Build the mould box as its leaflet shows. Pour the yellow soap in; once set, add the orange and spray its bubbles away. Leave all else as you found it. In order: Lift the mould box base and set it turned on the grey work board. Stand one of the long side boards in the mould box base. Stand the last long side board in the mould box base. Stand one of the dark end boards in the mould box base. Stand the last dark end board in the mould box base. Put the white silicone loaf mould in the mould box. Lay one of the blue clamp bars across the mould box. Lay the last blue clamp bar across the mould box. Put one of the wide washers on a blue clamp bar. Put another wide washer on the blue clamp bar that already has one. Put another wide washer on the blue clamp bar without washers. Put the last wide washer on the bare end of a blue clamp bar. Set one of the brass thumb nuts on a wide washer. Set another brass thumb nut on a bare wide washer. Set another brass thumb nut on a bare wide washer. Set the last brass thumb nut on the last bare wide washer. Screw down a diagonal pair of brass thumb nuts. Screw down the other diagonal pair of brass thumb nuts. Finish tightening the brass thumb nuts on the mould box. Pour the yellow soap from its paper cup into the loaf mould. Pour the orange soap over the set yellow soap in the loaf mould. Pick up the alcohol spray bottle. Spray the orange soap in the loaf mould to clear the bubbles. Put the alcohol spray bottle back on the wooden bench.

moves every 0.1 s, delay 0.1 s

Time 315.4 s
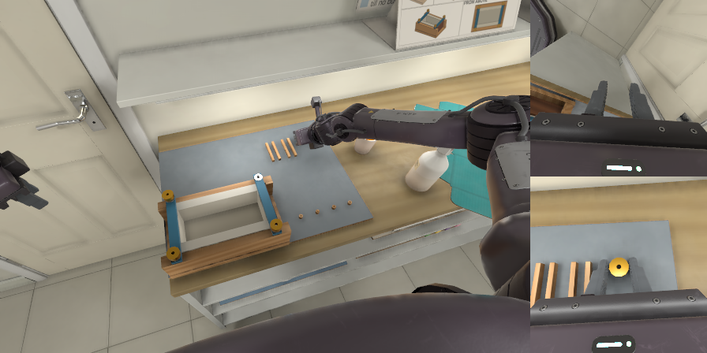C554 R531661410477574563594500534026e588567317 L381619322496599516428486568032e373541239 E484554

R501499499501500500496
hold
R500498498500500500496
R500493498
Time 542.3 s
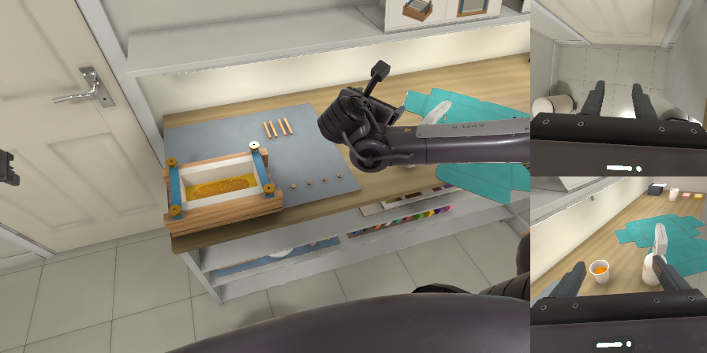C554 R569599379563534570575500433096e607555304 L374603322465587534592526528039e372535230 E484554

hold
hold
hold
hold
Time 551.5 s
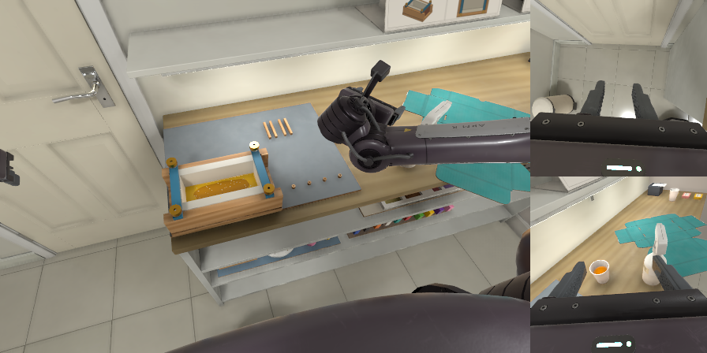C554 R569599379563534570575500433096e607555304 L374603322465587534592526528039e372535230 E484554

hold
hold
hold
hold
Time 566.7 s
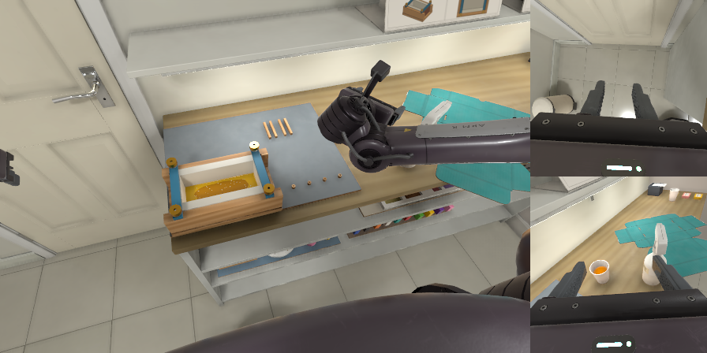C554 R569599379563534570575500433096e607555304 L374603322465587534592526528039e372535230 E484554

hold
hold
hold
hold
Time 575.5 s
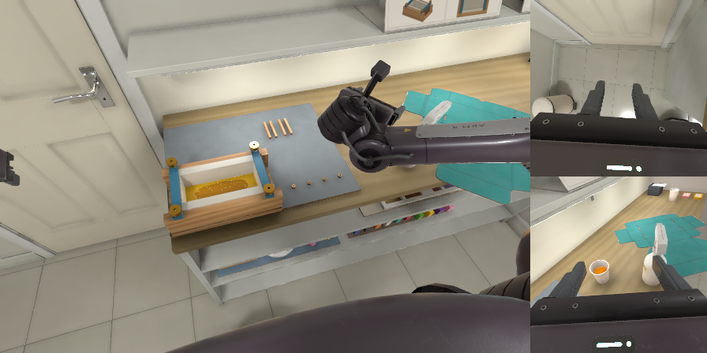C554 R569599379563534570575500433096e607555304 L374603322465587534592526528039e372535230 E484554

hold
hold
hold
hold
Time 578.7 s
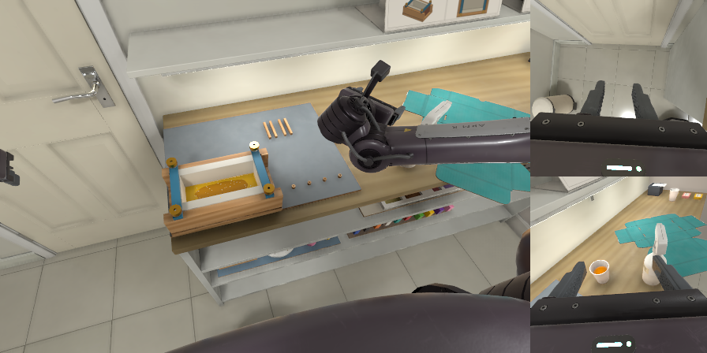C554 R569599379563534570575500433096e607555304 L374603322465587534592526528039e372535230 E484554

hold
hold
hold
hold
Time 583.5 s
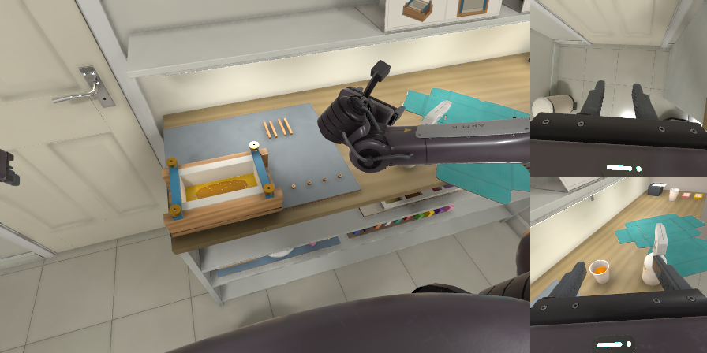C554 R569599379563534570575500433096e607555304 L374603322465587534592526528039e372535230 E484554

hold
hold
hold
hold
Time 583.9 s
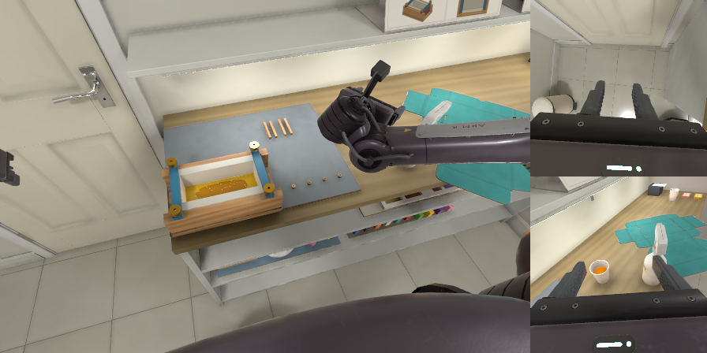C554 R569599379563534570575500433096e607555304 L374603322465587534592526528039e372535230 E484554

hold
hold
hold
hold
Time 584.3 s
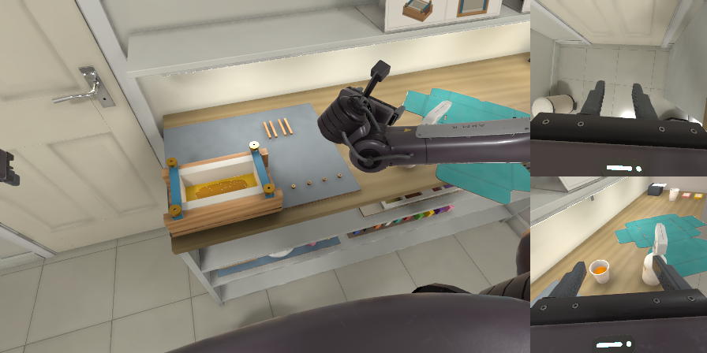C554 R569599379563534570575500433096e607555304 L374603322465587534592526528039e372535230 E484554

hold
hold
hold
hold
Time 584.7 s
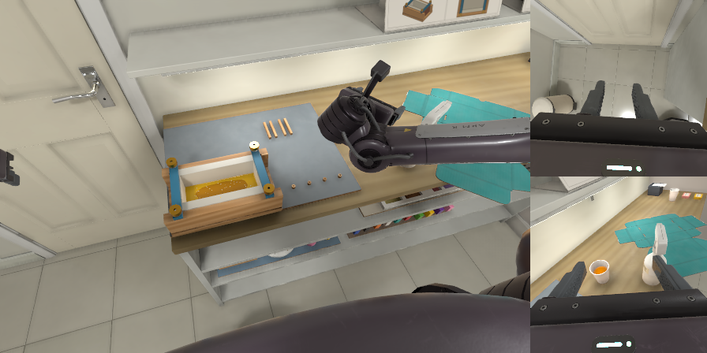C554 R569599379563534570575500433096e607555304 L374603322465587534592526528039e372535230 E484554

hold
hold
hold
hold
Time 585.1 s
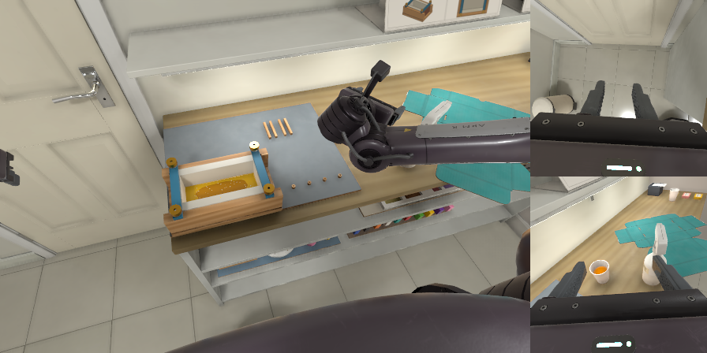C554 R569599379563534570575500433096e607555304 L374603322465587534592526528039e372535230 E484554

hold
hold
hold
hold
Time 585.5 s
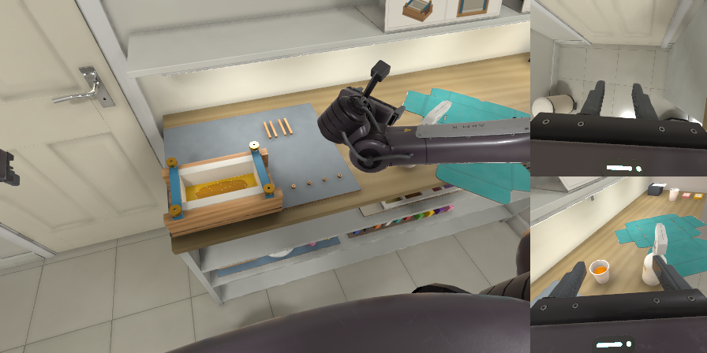C554 R569599379563534570575500433096e607555304 L374603322465587534592526528039e372535230 E484554

hold
hold
hold
hold
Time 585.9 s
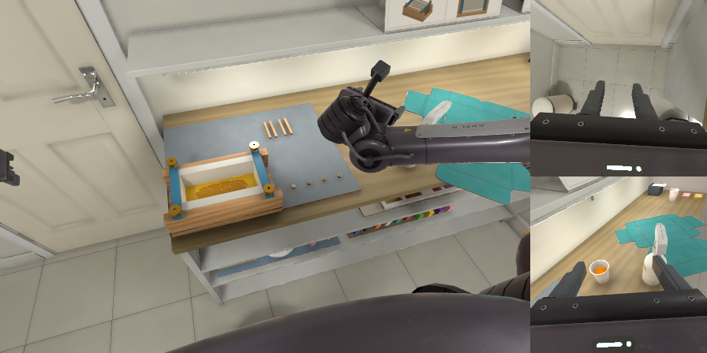C554 R569599379563534570575500433096e607555304 L374603322465587534592526528039e372535230 E484554

hold
hold
hold
hold
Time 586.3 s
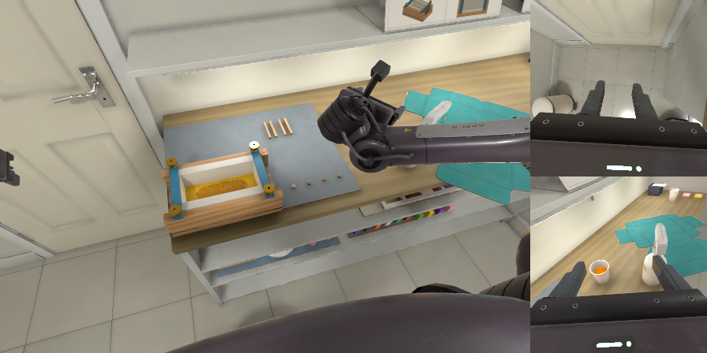C554 R569599379563534570575500433096e607555304 L374603322465587534592526528039e372535230 E484554

hold
hold
hold
hold
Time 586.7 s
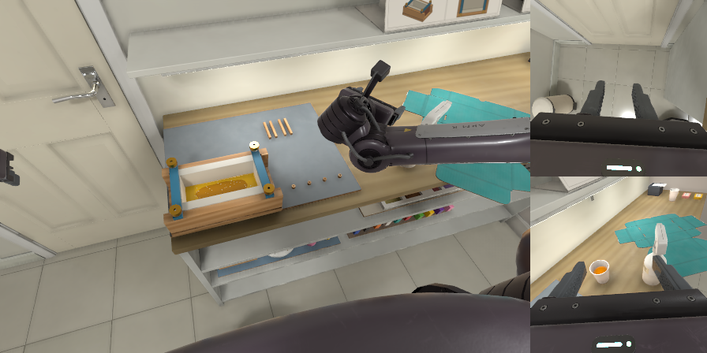C554 R569599379563534570575500433096e607555304 L374603322465587534592526528039e372535230 E484554

hold
hold
hold
hold
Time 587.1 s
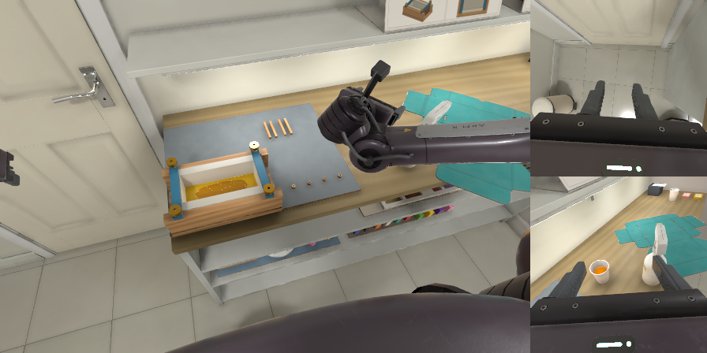C554 R569599379563534570575500433096e607555304 L374603322465587534592526528039e372535230 E484554

hold
hold
hold
hold
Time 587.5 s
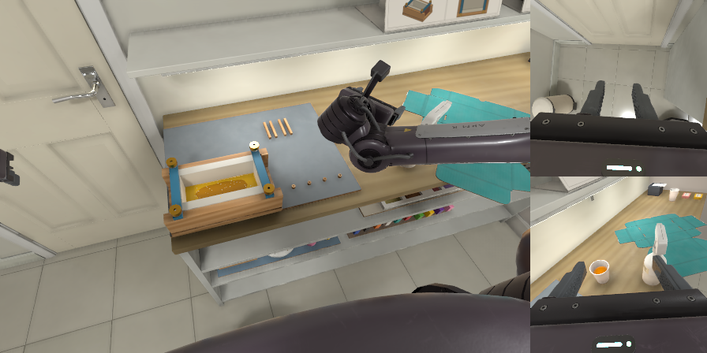C554 R569599379563534570575500433096e607555304 L374603322465587534592526528039e372535230 E484554

hold
hold
hold
hold
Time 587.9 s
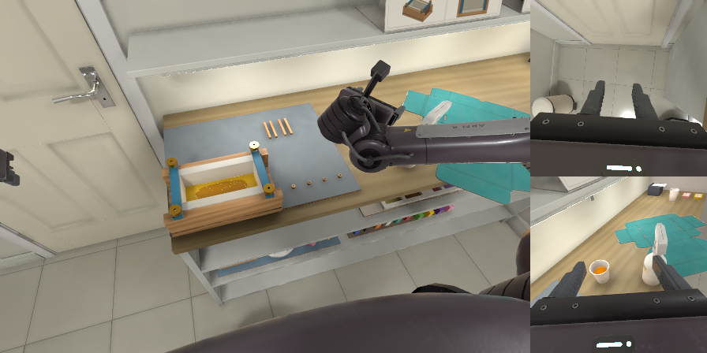C554 R569599379563534570575500433096e607555304 L374603322465587534592526528039e372535230 E484554

hold
hold
hold
hold
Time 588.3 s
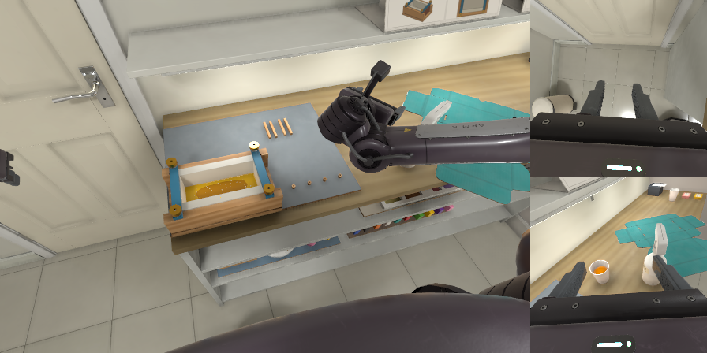C554 R569599379563534570575500433096e607555304 L374603322465587534592526528039e372535230 E484554

hold
hold
hold
hold
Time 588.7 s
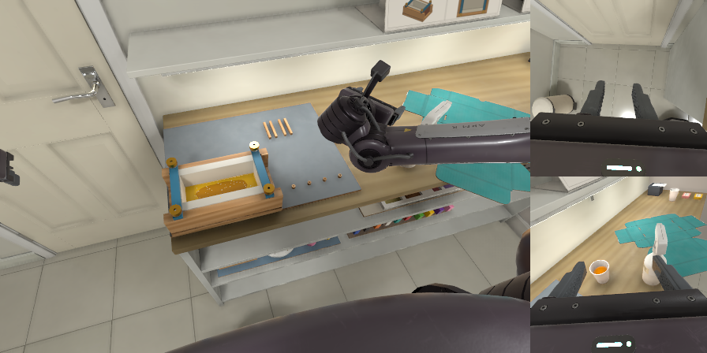C554 R569599379563534570575500433096e607555304 L374603322465587534592526528039e372535230 E484554

hold
hold
hold
hold
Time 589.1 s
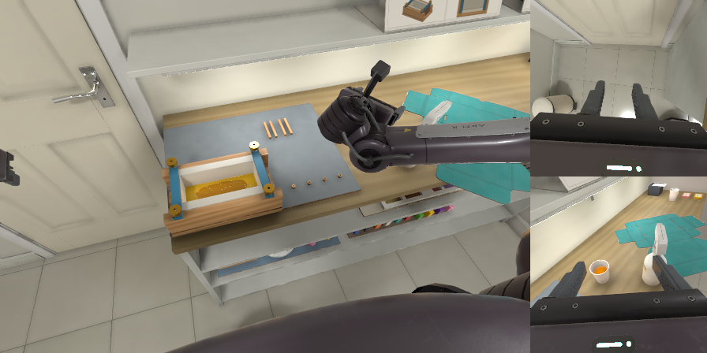C554 R569599379563534570575500433096e607555304 L374603322465587534592526528039e372535230 E484554

hold
hold
hold
hold
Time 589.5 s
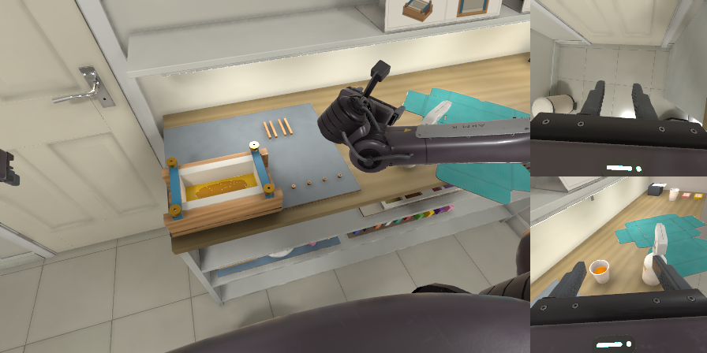C554 R569599379563534570575500433096e607555304 L374603322465587534592526528039e372535230 E484554

hold
hold
hold
hold
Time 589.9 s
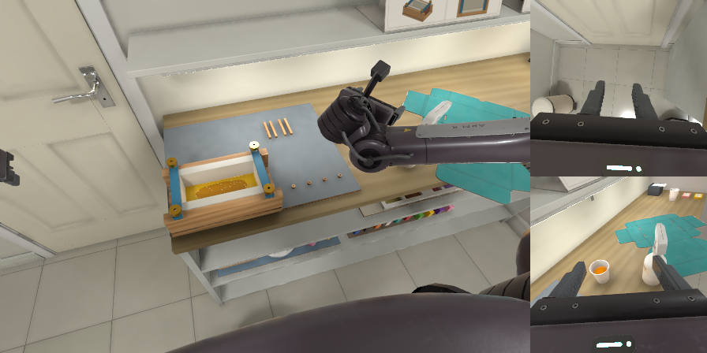C554 R569599379563534570575500433096e607555304 L374603322465587534592526528039e372535230 E484554

hold
hold
hold
hold
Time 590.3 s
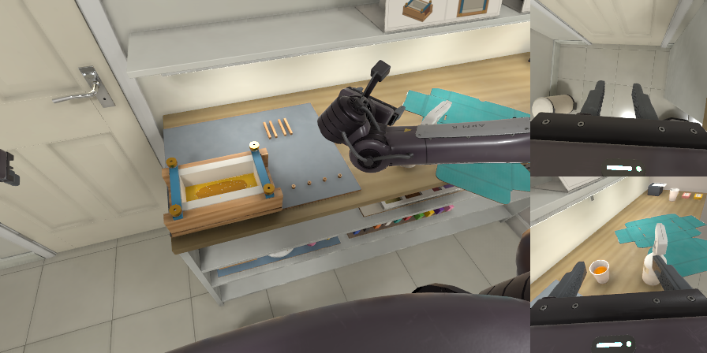C554 R569599379563534570575500433096e607555304 L374603322465587534592526528039e372535230 E484554

hold
hold
hold
hold
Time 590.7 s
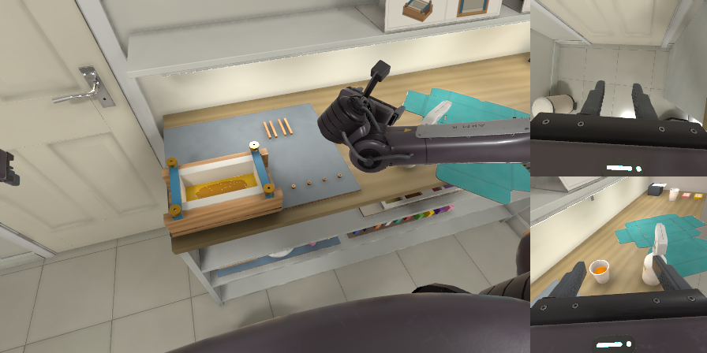C554 R569599379563534570575500433096e607555304 L374603322465587534592526528039e372535230 E484554

hold
hold
hold
hold
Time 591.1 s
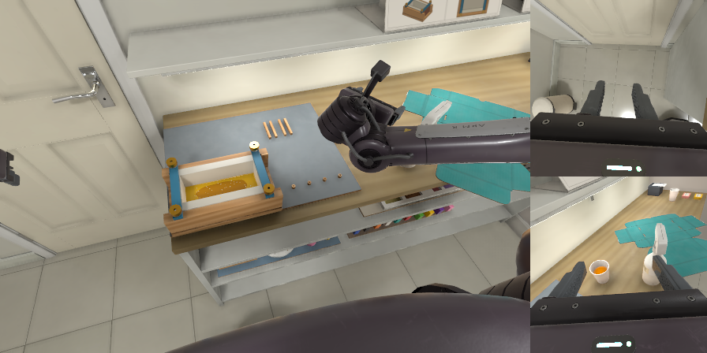C554 R569599379563534570575500433096e607555304 L374603322465587534592526528039e372535230 E484554

hold
hold
hold
hold
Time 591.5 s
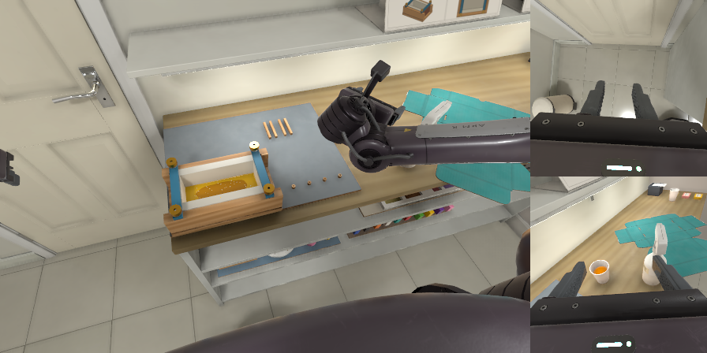C554 R569599379563534570575500433096e607555304 L374603322465587534592526528039e372535230 E484554

hold
hold
hold
hold
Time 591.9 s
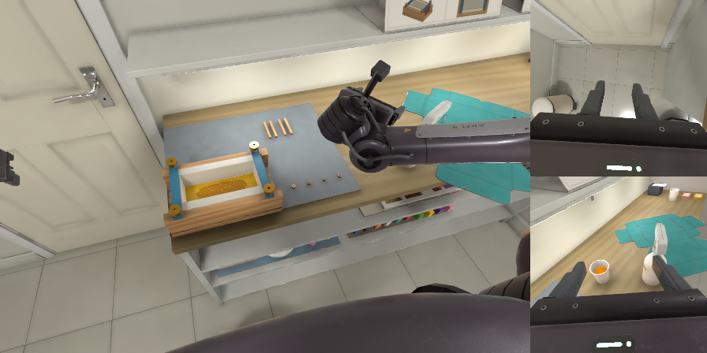C554 R569599379563534570575500433096e607555304 L374603322465587534592526528039e372535230 E484554

hold
hold
hold
hold
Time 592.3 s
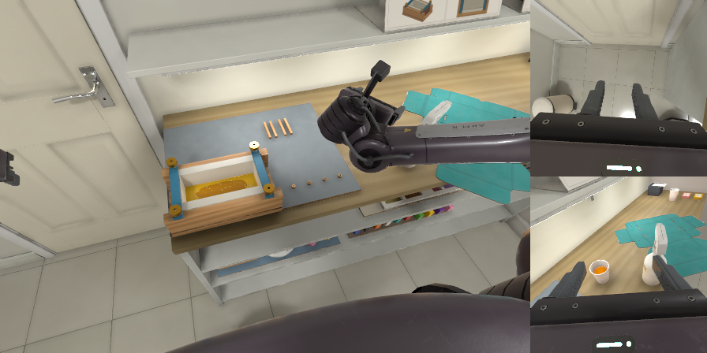C554 R569599379563534570575500433096e607555304 L374603322465587534592526528039e372535230 E484554

hold
hold
hold
hold
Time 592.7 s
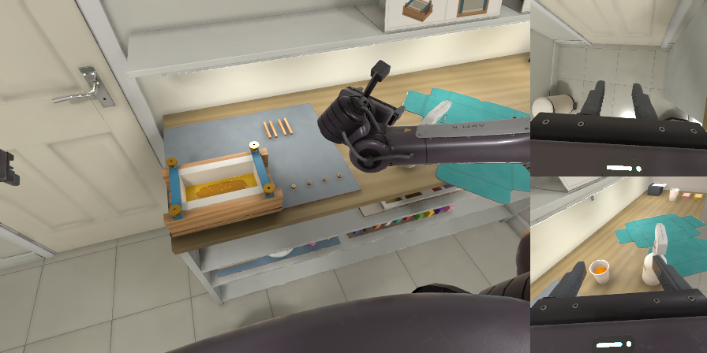C554 R569599379563534570575500433096e607555304 L374603322465587534592526528039e372535230 E484554

hold
hold
hold
hold
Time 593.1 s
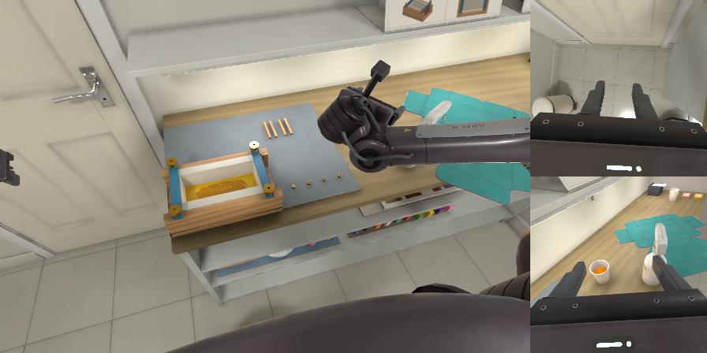C554 R569599379563534570575500433096e607555304 L374603322465587534592526528039e372535230 E484554

hold
hold
hold
hold
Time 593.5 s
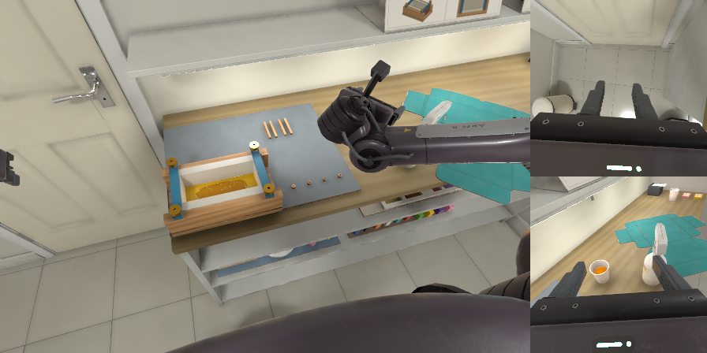C554 R569599379563534570575500433096e607555304 L374603322465587534592526528039e372535230 E484554

hold
hold
hold
hold
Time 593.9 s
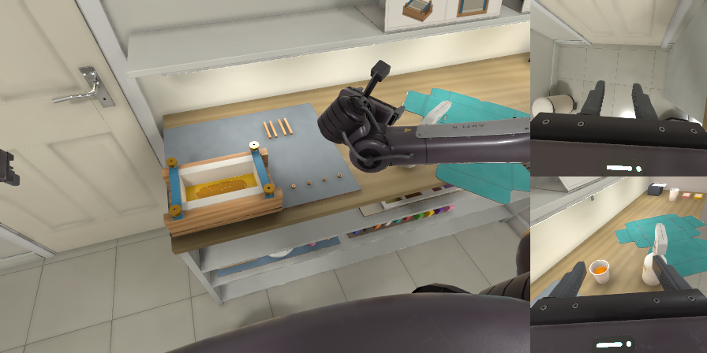C554 R569599379563534570575500433096e607555304 L374603322465587534592526528039e372535230 E484554

hold
hold
hold
hold
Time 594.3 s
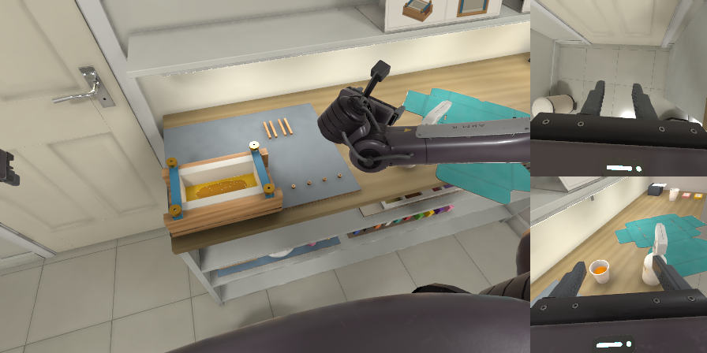C554 R569599379563534570575500433096e607555304 L374603322465587534592526528039e372535230 E484554

hold
hold
hold
hold
